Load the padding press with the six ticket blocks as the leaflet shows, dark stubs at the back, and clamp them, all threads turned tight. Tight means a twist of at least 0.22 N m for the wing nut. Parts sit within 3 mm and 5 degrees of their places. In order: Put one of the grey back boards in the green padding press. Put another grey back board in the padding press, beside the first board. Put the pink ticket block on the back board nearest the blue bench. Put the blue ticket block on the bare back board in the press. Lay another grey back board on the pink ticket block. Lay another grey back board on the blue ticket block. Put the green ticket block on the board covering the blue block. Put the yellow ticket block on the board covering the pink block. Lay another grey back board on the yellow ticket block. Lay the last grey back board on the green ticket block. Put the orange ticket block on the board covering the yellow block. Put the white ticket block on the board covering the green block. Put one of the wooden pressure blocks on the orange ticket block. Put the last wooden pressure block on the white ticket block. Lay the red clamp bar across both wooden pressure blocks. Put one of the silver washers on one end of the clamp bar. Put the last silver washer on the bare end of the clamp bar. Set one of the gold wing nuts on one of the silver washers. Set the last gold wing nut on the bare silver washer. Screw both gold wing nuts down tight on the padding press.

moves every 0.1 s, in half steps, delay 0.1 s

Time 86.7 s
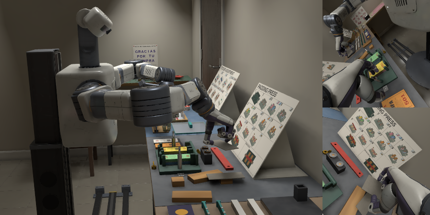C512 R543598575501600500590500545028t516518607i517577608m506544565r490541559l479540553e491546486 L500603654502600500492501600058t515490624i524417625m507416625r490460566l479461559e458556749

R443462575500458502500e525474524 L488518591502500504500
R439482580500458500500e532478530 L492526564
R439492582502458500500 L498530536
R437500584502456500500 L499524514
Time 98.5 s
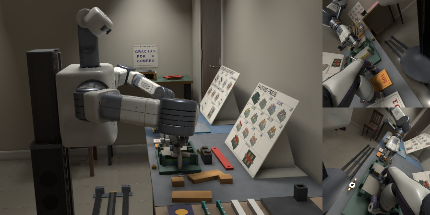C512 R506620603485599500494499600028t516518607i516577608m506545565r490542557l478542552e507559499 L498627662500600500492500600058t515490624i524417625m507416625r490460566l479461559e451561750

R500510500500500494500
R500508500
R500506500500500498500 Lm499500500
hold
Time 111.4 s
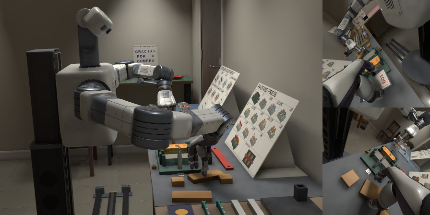C512 R527621569500600500463500593058t515511625i524583625m506584625r490540567l478539560e491561485 L499602654501600501494499600045t515485624i524426625m507425625r490459557l479459552e462553747

L514486383
L512492380
L514496381r500498499
L514502379498498498500e615474401
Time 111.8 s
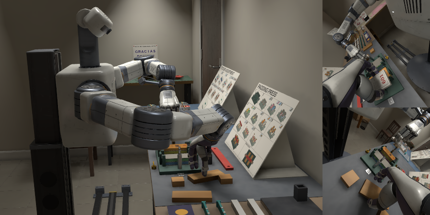C512 R527621569500600500463500593058t515511625i524583625m506584625r490540567l478539560e491561485 L501599632501600501494499600045t515485624i523426625m506425625r490458556l478458551e487548733

L514510381e603474396
L513524391
L512540407
L510548433
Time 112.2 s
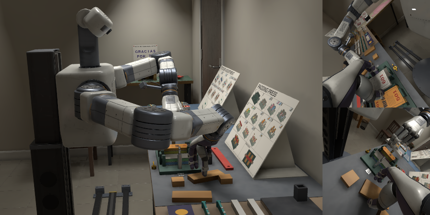C512 R527621569500600500463500593058t515511625i524583625m506584625r490540567l478539560e491561485 L503602610501600501494499600045t515485624i523426625m506425625r490457556l478458551e504545714

L506548462
L505536486
L502522498
L500510500
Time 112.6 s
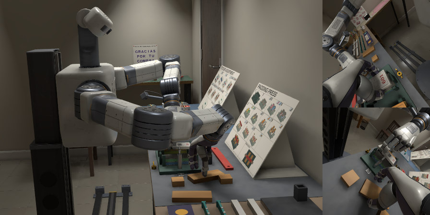C512 R527621569500600500463500593058t515511625i524583625m506584625r490540567l478539560e491561485 L504610603502600501493500600045t515485624i523426625m506425625r490457556l478458551e508549708

L500504500500500498500
hold
hold
hold
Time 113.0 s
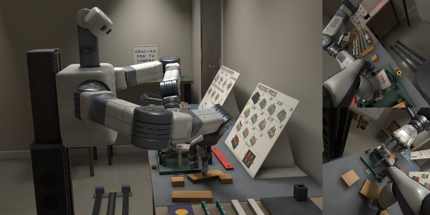C512 R527621569500600500463500593058t515511625i524583625m506584625r490540567l478539560e491561485 L504611603503600501493500600045t515485624i523426625m506425625r490457556l478458551e509550708

R500512500 L500504500500500504500
R500524500 L498510498500500506500
R500530500 L500514498
R500528500 L500514498
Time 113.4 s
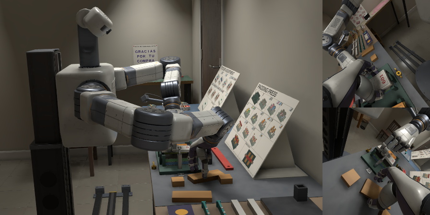C512 R527624569500600500463500593058t515511625i524583625m506584625r490540567l478539560e491563485 L504612603500600500493500600045t515485624i523426625m506425625r490457556l478458551e509551708

R500520500 L502516500
R500514500 L502518500
L500518500500500496500
L500514500500500494500
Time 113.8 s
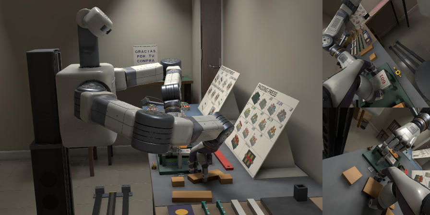C512 R527627569500600500463500593058t515511625i524583625m506584625r490540567l478539560e491564485 L504615603500600500493500600045t515485624i523426625m506425625r490457556l478458551e509553708

L498512500501500492500
L498508500500500494500
L498506500
L500504500500500498500
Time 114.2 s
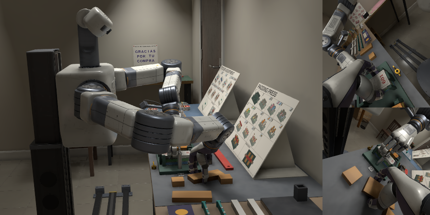C512 R527627569500600500463500593058t515511625i524583625m506584625r490540567l478539560e491564485 L504617603504600501493500600045t515485624i523426625m506425625r490457556l478458551e509554707

L500504500500500498500
hold
hold
hold
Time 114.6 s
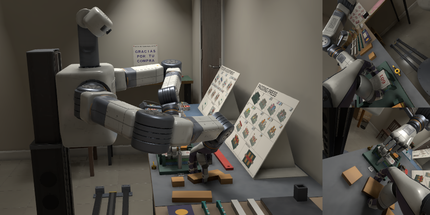C512 R527627569500600500463500593058t515511625i524583625m506584625r490540567l478539560e491564485 L504617602505600500493500600045t515485624i523426625m506425625r490457556l478458551e509554707

Rt500505500i500495500m500495500 Lt500491499i500504500m500504499
Lt501500500i500500501m500501500
Ri500495500m500495500 Lt500502500i500498500m500498500
Rt500504500i500495500m500495500 Lt500504500i500496500m500496500
Rt500504500i500495500m500495500 Lt500505500i500492499m500491500r500501502l500501501
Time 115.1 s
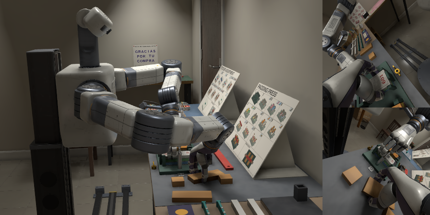C512 R527627569500600500463500593048t515515625i524578626m506578626r490540567l478539560e491564485 L504618603505600501493500600050t515488624i524423625m506423625r490457556l478458551e509554707

Rt500500499i500499500m500499500 Li500493500r500503503l501503503
Rt500507499i500498499m500498499r500500499l501500499 Lt500501500i500496500m500496500r500502506l501502505
Rt501514498i499495499m500495498r500500497l501500497 Lt500499500r500501504l500501503
Rt501519497i499492499m500492498 Lr500500503l500500502
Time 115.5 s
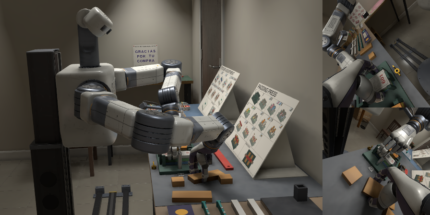C512 R527627569500600500463500593046t515516624i524577625m506577625r490540565l479539559e491564485 L504618603505600501493500600059t515491624i524417625m506416625r490459561l479461555e509554707

Rt501517497r500500497l501500497 Lr500500502l500500502
R500496500t501518497i499490499m500491498r500500497l501500497 L500492500r500500502
R500490500r500500497 L500476500r500500502e498478502
R500476502t501517497r500500497l500500498 L503454508500496500500r500500502l500500502e491466509
